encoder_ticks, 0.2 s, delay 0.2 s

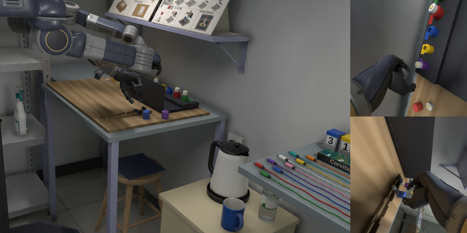R joints -3 75 -100 89 33 -115 68, 454 -34 915, 7 -68 -73, 99 11 -1, 14, tips 15 27 125, 15 68 126, 6 43 74, -10 40 66, -21 39 59. L joints 39 93 -106 70 65 -42 12, 681 262 947, 20 37 -91, -88 47 0, 26, tips 15 -18 124, 15 -75 125, 6 -44 74, -10 -40 66, -22 -39 59. Torso joints 577. Base. Camera -171 -1325 1368, 51 79 -34, 86 -51 8
2009,2903,913,3065,2422,735,2819,14,15,27,125,15,68,126,6,43,74,-10,40,66,-21,39,59,2490,3103,844,2849,2787,1575,2182,26,15,-18,124,15,-75,125,6,-44,74,-10,-40,66,-22,-39,59,577,0,0,2048

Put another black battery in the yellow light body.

1984,2911,897,3031,2436,733,2828,14,14,27,125,15,67,126,6,43,74,-10,40,66,-21,40,59,2609,3063,848,2800,2930,1660,1902,26,15,-18,124,15,-75,125,6,-44,74,-10,-40,66,-21,-39,59,577,0,0,2048
